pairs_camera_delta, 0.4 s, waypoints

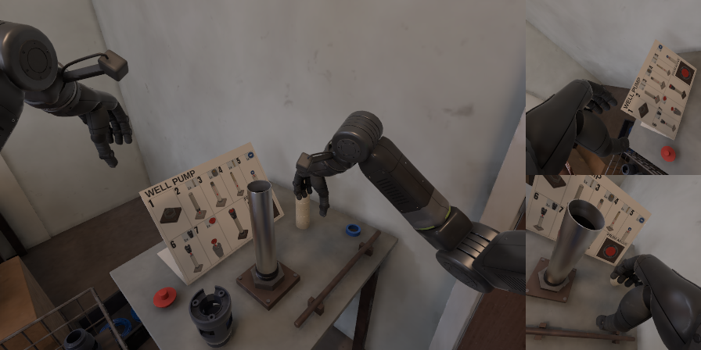R 115 64 661, 8 86 50, -50 -40 77, 66, tips 15 6 125, 21 87 126, 4 88 125, -12 88 122, -27 90 109. L -264 -49 510, 6 77 64, 9 64 -77, 56, tips 15 -11 124, 22 -83 126, 4 -83 126, -12 -83 122, -28 -85 110. Base. Camera 665, -7 -86 -50

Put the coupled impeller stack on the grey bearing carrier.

R: position x=+2 y=-84 z=+123 rotation rx=-3.4 ry=+5.4 rz=+17.8 grip=-1 thumb thumb_x=+0 thumb_y=+0 thumb_z=+0 index index_x=+0 index_y=-1 index_z=+0 middle middle_x=+0 middle_y=+0 middle_z=+0 ring ring_x=+0 ring_y=+0 ring_z=+0 little little_x=+0 little_y=+0 little_z=+1 | L: position x=+0 y=+0 z=-1 rotation rx=+0.1 ry=+0.0 rz=+0.0 grip=-1 thumb thumb_x=+0 thumb_y=+0 thumb_z=+0 index index_x=+0 index_y=+0 index_z=+0 middle middle_x=+0 middle_y=-1 middle_z=+0 ring ring_x=+0 ring_y=+0 ring_z=+0 little little_x=+0 little_y=+0 little_z=+0 | base forward=+0 left=+0 turn_left=+0.0
